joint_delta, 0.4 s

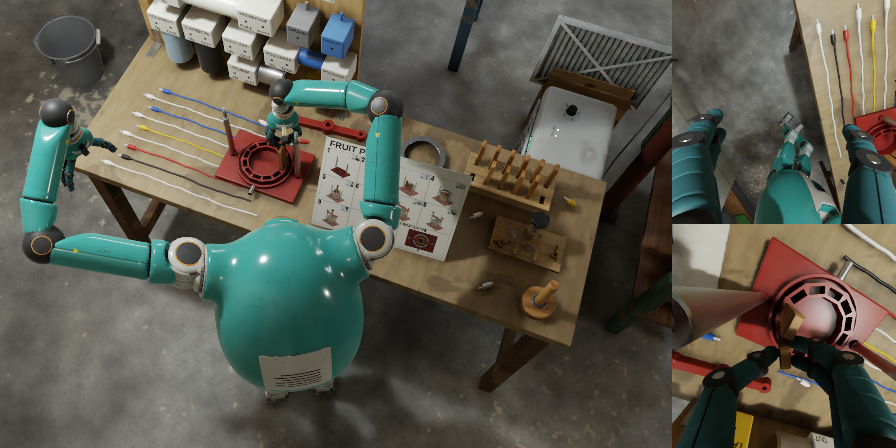R joints 129 45 -106 92 -60 69 153, 485 -46 143, 0 4 -100, 0 100 4, 12, tips 0 -14 145, 12 15 146, -12 15 146. L joints 101 108 -57 97 -68 114 -29, 361 469 315, 1 0 -100, 64 -77 1, 126, tips 0 75 145, 12 -74 147, -12 -74 147. Torso joints 456. Base. Camera -593 0 1771, 43 -9 -90, -15 -99 3

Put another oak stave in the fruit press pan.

R500500500500500500500510t500494500i500504500m500504500
